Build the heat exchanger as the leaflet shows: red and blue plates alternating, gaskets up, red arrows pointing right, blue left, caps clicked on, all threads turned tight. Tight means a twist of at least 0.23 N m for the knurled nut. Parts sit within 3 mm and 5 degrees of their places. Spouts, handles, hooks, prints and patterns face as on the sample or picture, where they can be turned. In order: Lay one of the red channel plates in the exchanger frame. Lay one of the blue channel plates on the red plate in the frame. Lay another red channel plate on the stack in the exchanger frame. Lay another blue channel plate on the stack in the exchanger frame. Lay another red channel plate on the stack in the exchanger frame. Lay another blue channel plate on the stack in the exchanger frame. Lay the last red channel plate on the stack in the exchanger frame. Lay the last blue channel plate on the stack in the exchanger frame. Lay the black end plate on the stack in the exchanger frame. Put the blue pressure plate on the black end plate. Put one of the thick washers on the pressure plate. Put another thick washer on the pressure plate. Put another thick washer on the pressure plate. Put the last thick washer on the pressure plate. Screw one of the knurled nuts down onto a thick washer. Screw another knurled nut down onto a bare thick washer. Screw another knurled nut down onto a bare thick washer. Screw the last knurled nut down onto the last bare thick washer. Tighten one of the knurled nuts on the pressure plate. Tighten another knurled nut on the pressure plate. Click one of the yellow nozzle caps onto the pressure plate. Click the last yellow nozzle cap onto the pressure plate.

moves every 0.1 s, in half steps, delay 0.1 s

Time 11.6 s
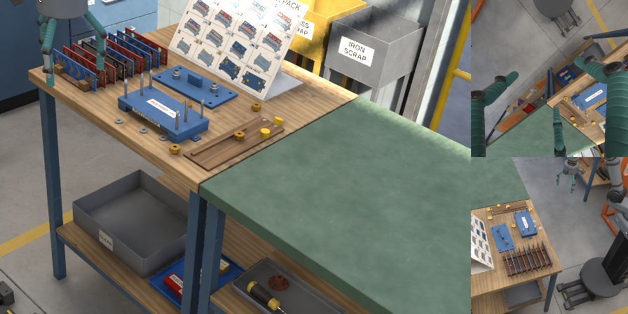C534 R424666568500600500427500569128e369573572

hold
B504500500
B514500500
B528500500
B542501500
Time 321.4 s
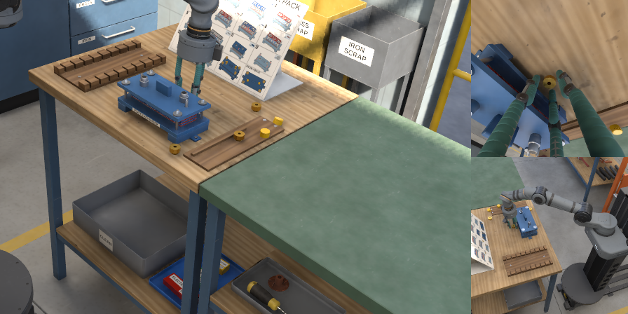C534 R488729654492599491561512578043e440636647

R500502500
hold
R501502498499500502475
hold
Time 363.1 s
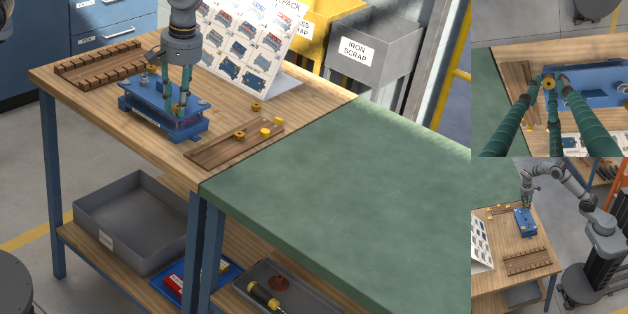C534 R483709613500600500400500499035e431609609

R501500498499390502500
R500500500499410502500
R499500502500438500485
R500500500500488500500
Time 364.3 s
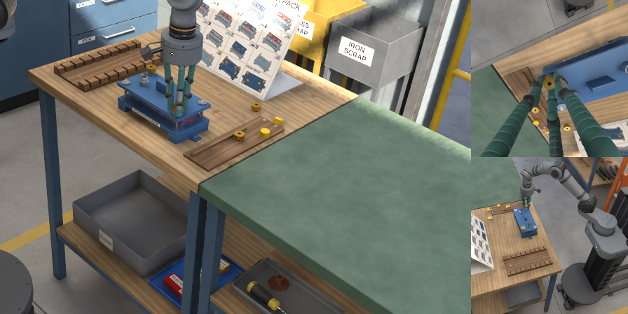C534 R483709612500600500412500548026e431608610

R499500502500616500500
R499500502500616500500
R499500504500616500500
R499500504500616500500
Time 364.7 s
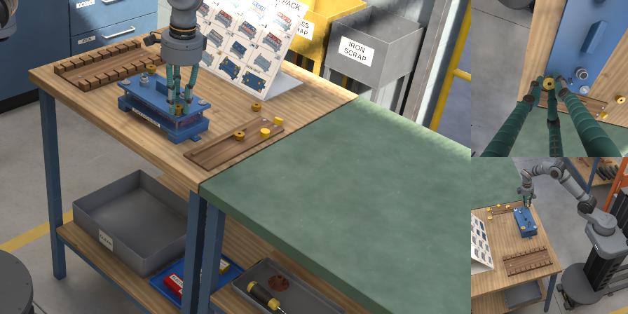C534 R483709612500600500470500595026e431608611

R499500504500614500500
R499500504498614499500
R499500504498616499500
R499500504498616499500
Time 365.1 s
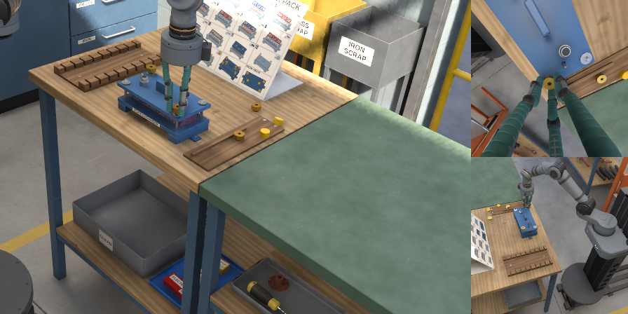C534 R483709612500600500563500578026e432608613

R499500504498616499500
R501500504498616499500
R501500504498616499500
R501500504498616499500
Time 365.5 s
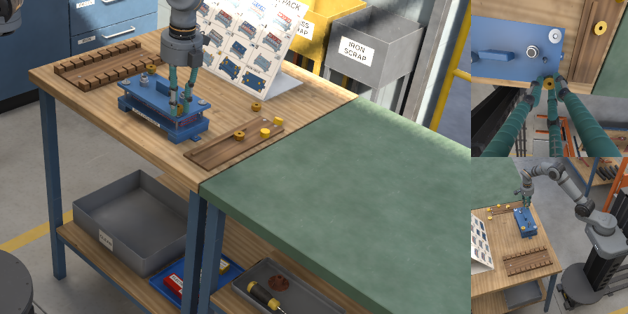C534 R483709612500600500600500500026e432608615

R501500504498614499500
R501500502498616499500e498500506
R501500502498616499500
R501500502498614499500
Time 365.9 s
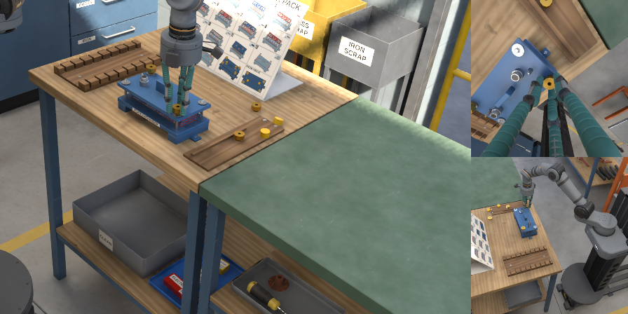C534 R483709612500600500564500423026e432608617

R501500502498610499500
R499500502498592499500
R499500502498566499500
R499500502500536500500
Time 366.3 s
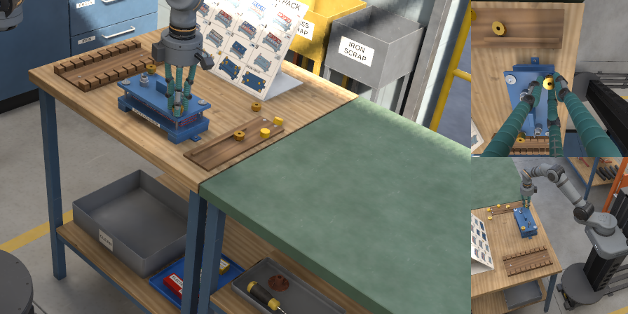C534 R483709612500600500495500400026e431609619

hold
hold
R499500502500476500510
R499500502500446500509
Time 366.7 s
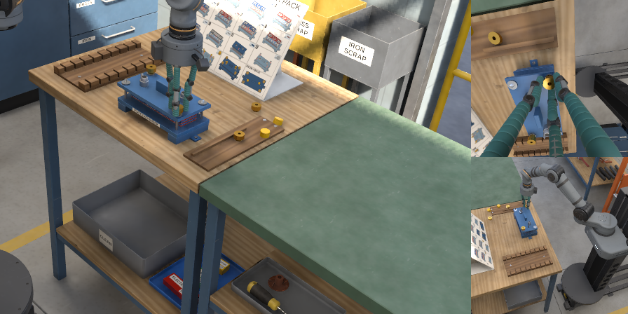C534 R483709612500600500487500401026e431610619

R499500502500416500500
R500500500500396500500
R501500496500386500500
R503500497500384500500
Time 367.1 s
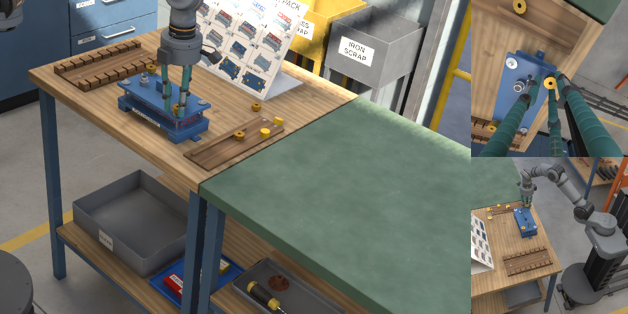C534 R483709613500600500551500414035e431609618

R500500500500384500500
R499500502500386500500
R500500500500386500500
R501500498502384501500
